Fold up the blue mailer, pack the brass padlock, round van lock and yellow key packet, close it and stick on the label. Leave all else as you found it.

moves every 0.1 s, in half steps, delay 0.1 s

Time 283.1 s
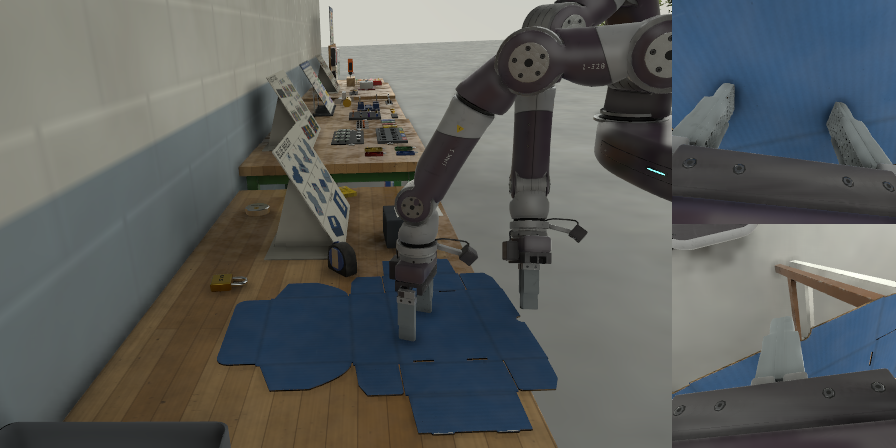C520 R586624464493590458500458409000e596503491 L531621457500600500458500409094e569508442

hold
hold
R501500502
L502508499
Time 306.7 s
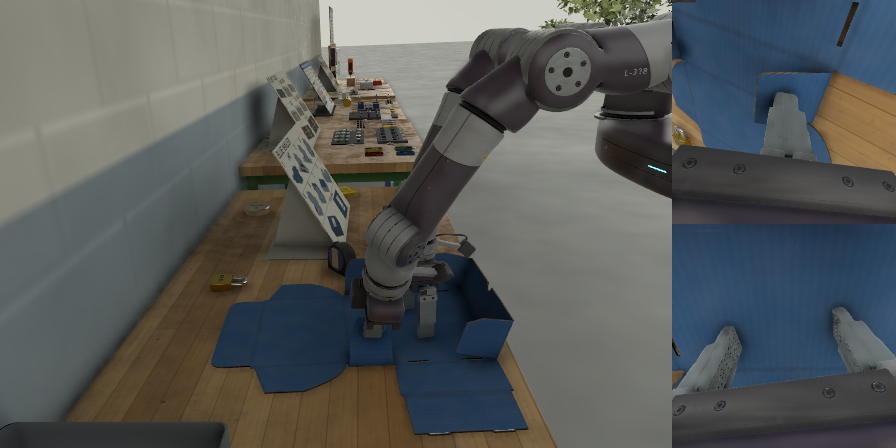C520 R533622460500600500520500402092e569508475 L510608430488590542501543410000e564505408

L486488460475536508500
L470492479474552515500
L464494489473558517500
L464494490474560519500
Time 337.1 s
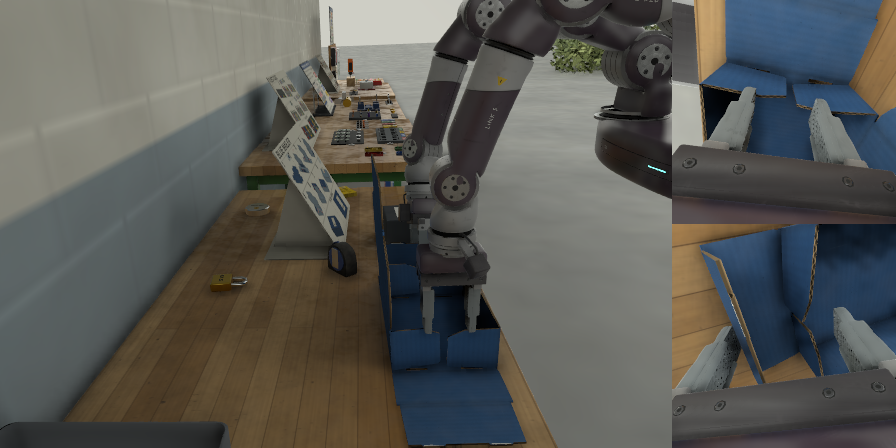C520 R540609491497594467501467406094e569490509 L539604424500600500400500500055e571485421

R499506512495500498500
R498508514493500499500
R500508513493500499500
hold
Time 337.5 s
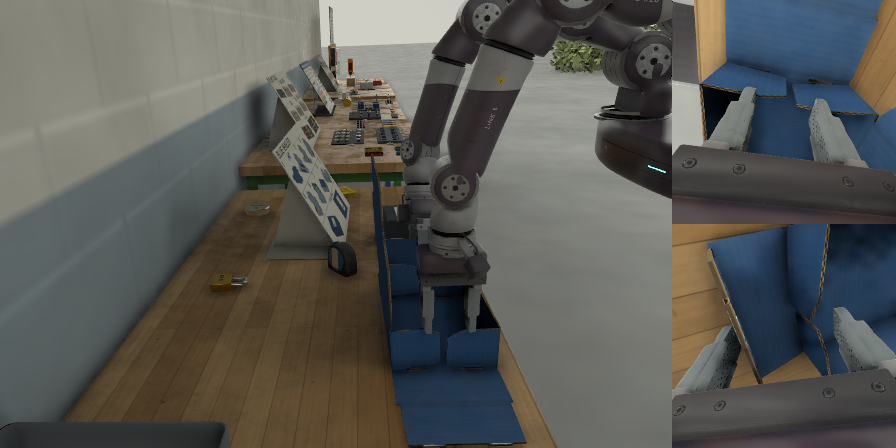C520 R540610494498593463500463407094e569493513 L539604424500600499400500500055e571485421

R501500502
hold
R499500498
hold
R497508495493500499500
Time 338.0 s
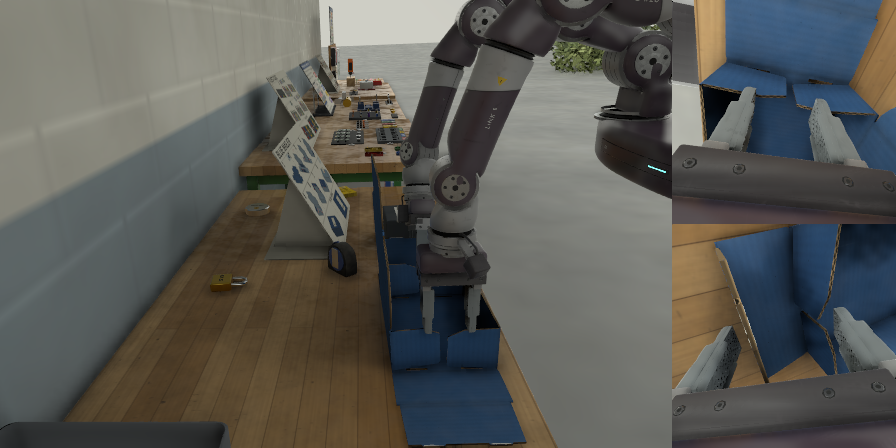C520 R540611494498593462500462407094e568494514 L539604424500600499400500500055e571485421

R497514490488500497500
R497514490490500498500
R497510490493500499500
R499506489
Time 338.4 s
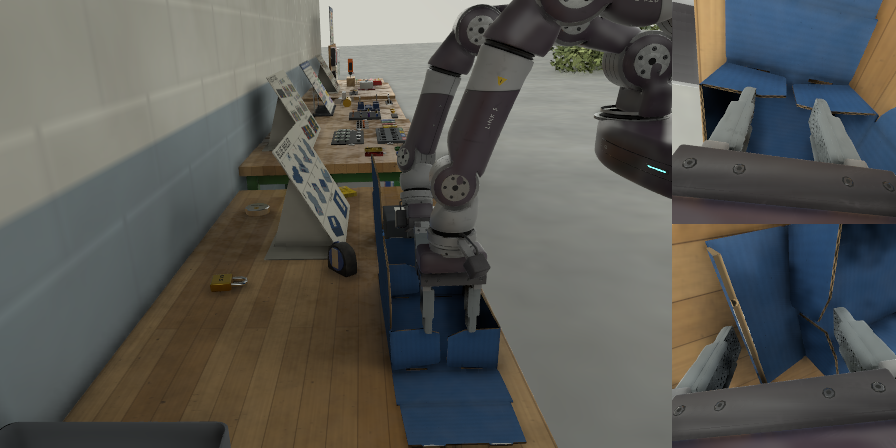C520 R539613493499590456500456410094e567499515 L538604424500600499400500500055e571485421

R501500488498500501500
R500494491498500501500
R500486491496500500500
R501478488496500502500
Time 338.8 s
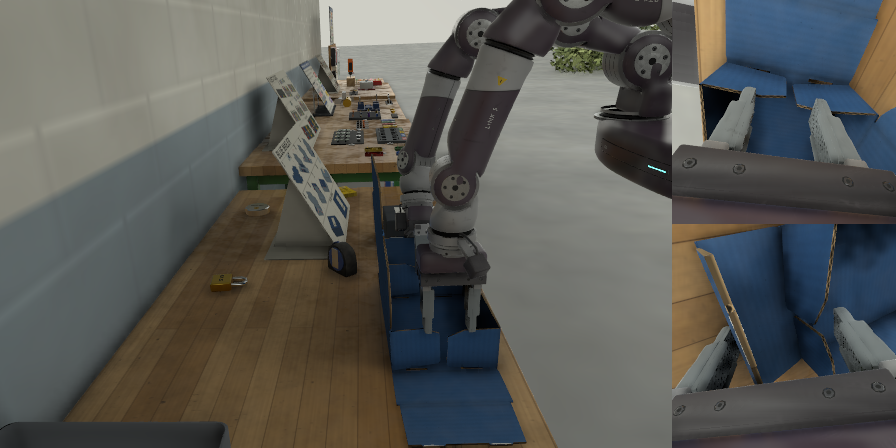C520 R539613491499589455500455411094e568498515 L539604424500600499400500500055e571485421

R501472484
R500468476497502504500
R499464470495502504500
R500464462490502503500
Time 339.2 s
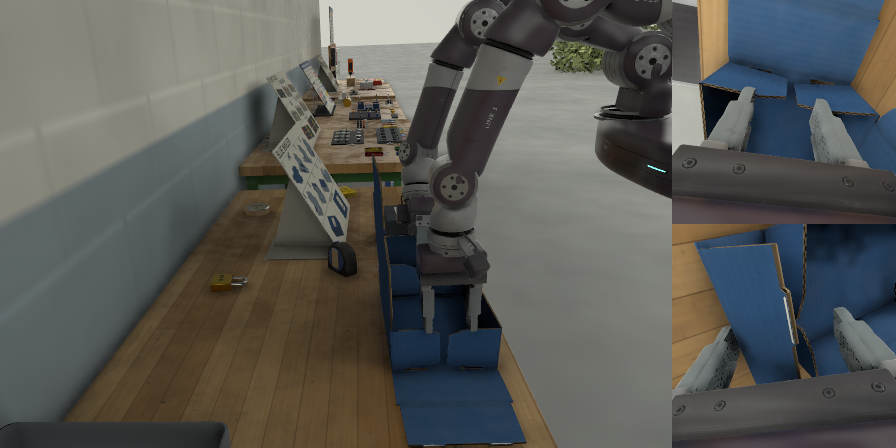C520 R539606488496588453500453412094e570491512 L539604424500600499400500500055e571486421

R500466458485500501500
R500470453479500501500
R501478455474500501491
R500490476482500500500
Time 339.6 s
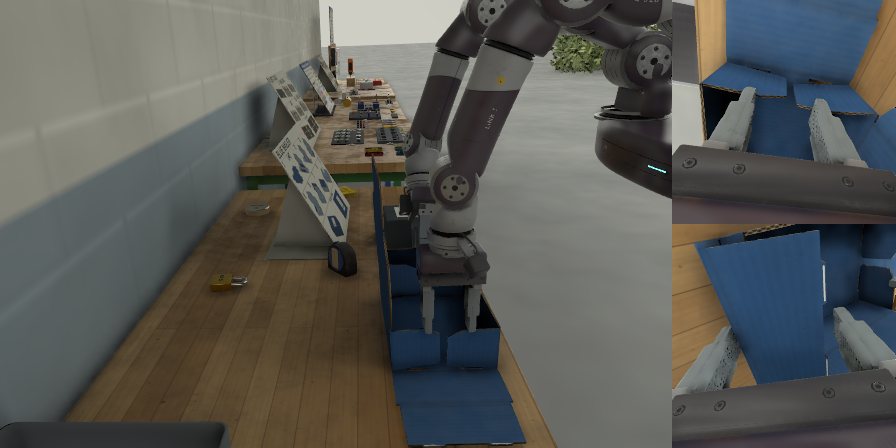C520 R539600479495581442500442419094e571490511 L539604424500600499400500500055e571486421

R498500496493500499491
R500506504
R500506504498500501491
R500506504
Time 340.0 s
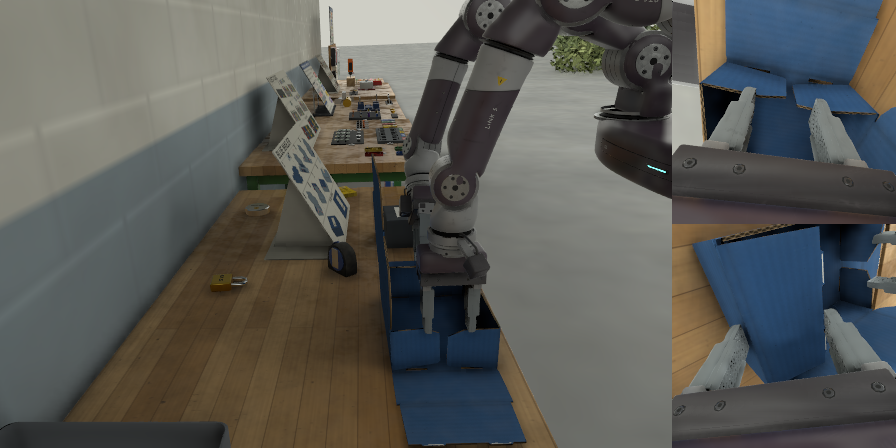C520 R539600478495578438500438422068e570492512 L539604424500600499400500500055e571485421

R500506504
hold
hold
hold
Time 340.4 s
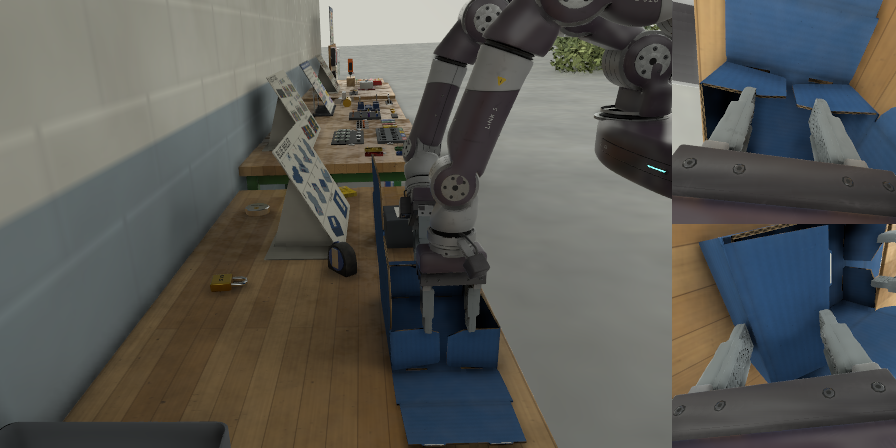C520 R539601479495578437500437422068e570492513 L539604424500600500400500500055e571485421

R501514493527498496497
R503526488551494491500
R507526486550494489495
R511524490540494487488
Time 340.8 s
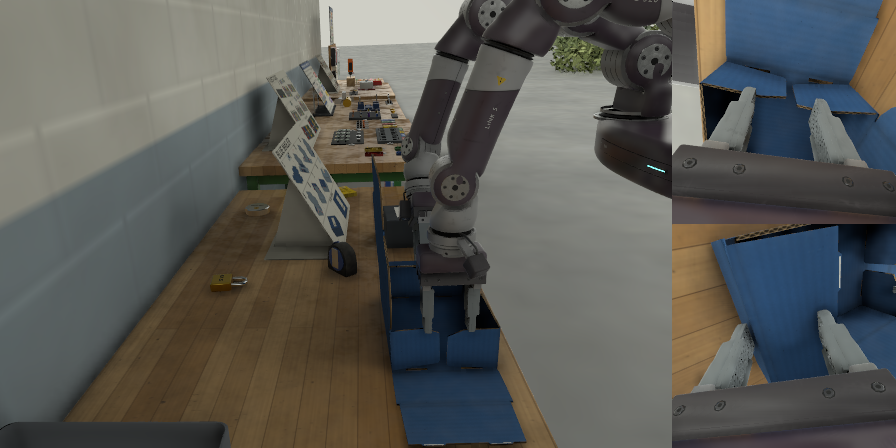C520 R540604478500590457500457410060e569489502 L538604424500600500400500500055e571485421

R516524497528494484500
R521524499518496482495
R525524501513496481500
R527524500513494481495
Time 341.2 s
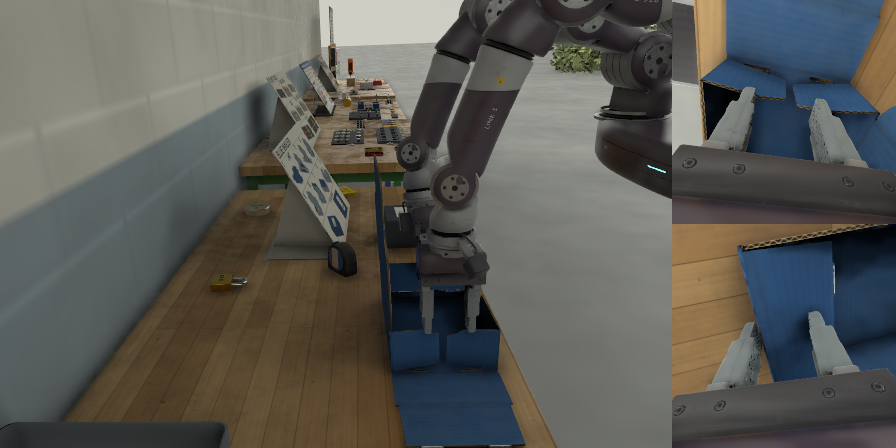C520 R543609478513596476500475403049e568493496 L538604424500600499400500500055e571486421

R528522502515494480500
R531524501516496479495
R530522503516498479500
R528522502516498479495
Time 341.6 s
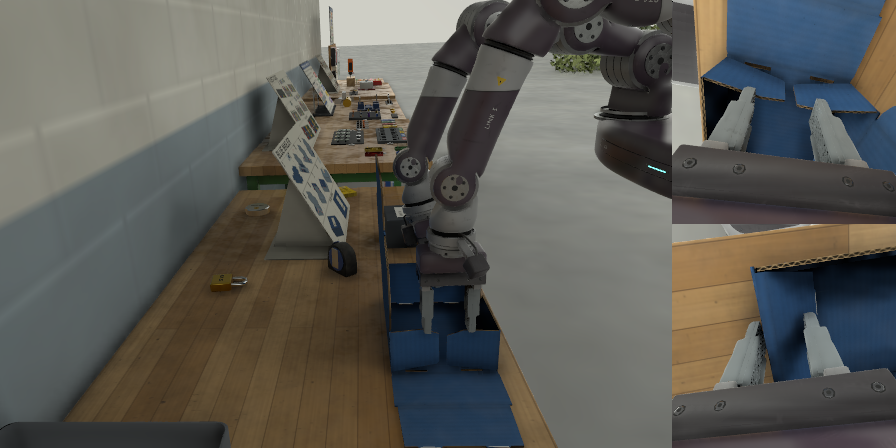C520 R548613479526596486500485401039e567497493 L538604424500600500400500500056e571486421

R527518505518498478500
R527518505517498481493 L501512497
R517512507512498488500 L501502497
R513510509505500496490 L500490496
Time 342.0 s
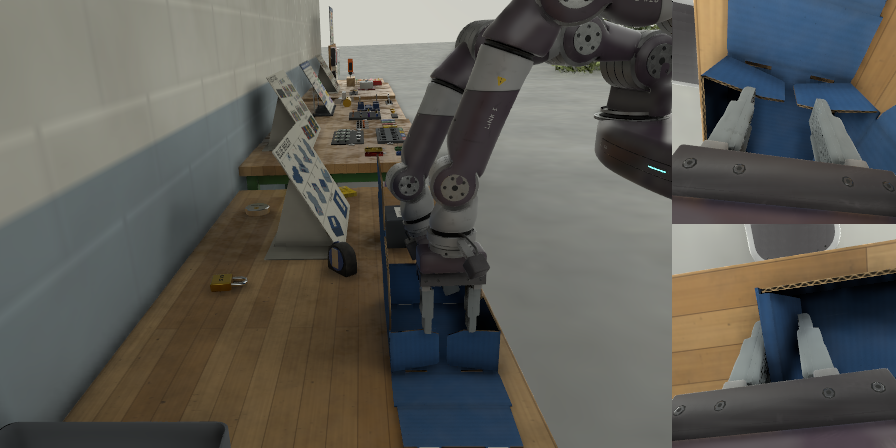C520 R553616480540592498500498400029e566505489 L538604424500600500400500500056e571485421

R511510513 L499472485
R510510515505498497490 L499462474500496500507
R509510514506498499490 L500470467500474500500
R508510512506500499490 L500488462500450500508
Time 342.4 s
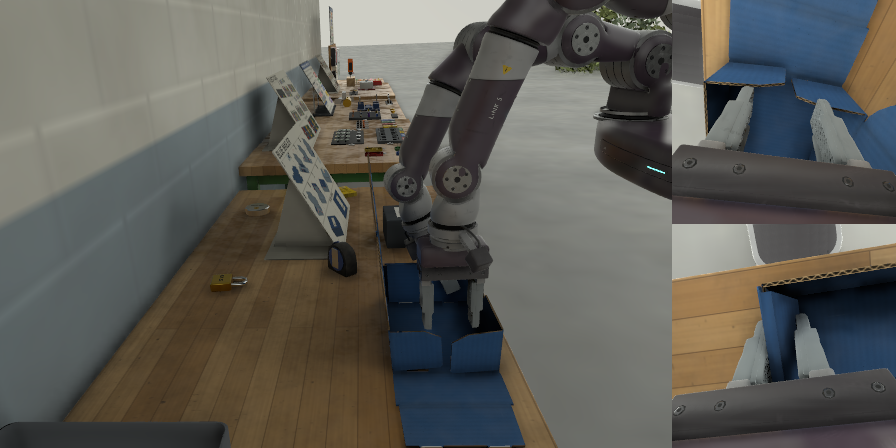C520 R553616481542591497500497400023e565505491 L538598419500600500400500496063e573480417

R507510510508500498490 L496498460498440501500
R504508509509498500490 L496502460498438501507
R504508509509498500490 L499504461500438500500
R504508509509498500490 L499504461500438500508
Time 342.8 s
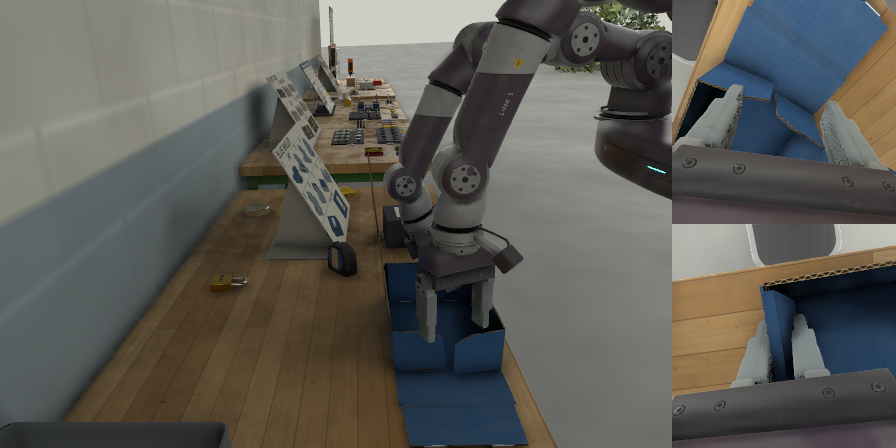C520 R554616482542590496499496400020e565505491 L538598411500600500410500457078e573480412

R506508508510498502491 L499504461497438499500
R505508506510498502491 L499502461497438499508
R505508506509498500491 L499502461500438500500
L501502464500442500500
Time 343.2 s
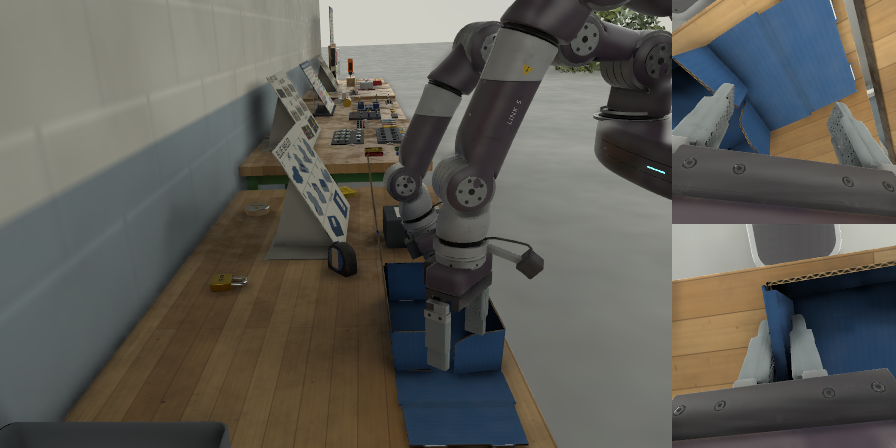C520 R554616482542590496499496400018e565505492 L537599401500600500446500416094e572482404

L501502479498466501500
L501500493
hold
L501498502500500500500
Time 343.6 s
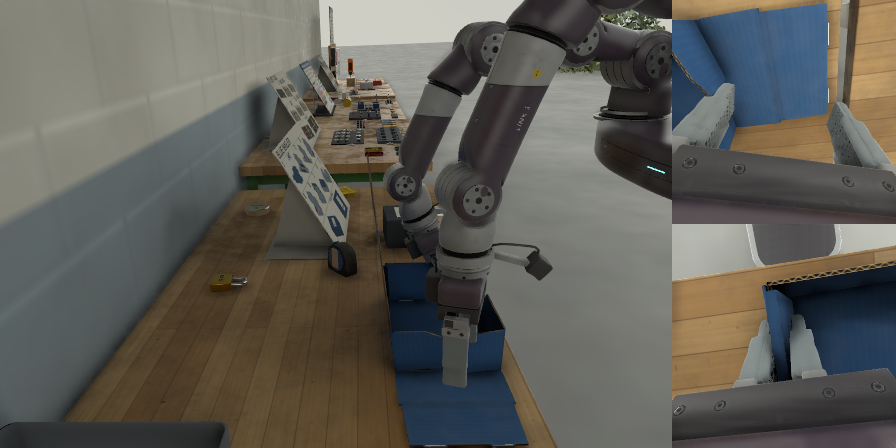C520 R554616482542590496499496400017e565505492 L537600397500600500465500406094e572482402

hold
hold
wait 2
L502498504
hold
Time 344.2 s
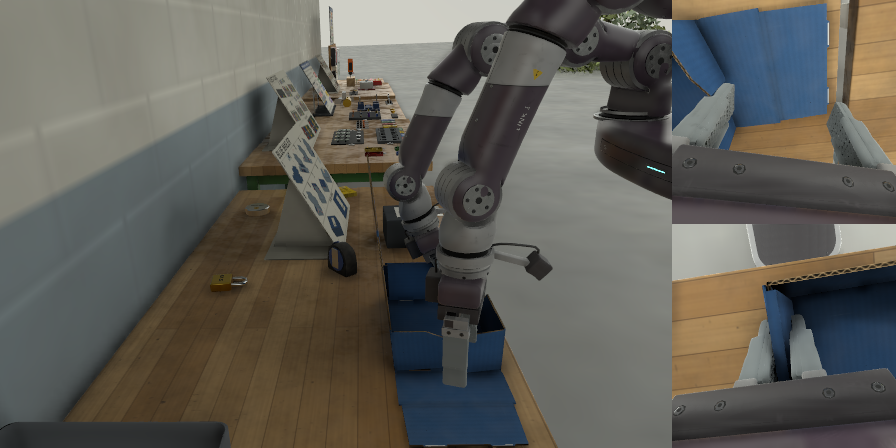C520 R554616482542590496499496400017e565505492 L537600397500600500465500406094e572482402

L504498503
hold
L501498502
hold
hold
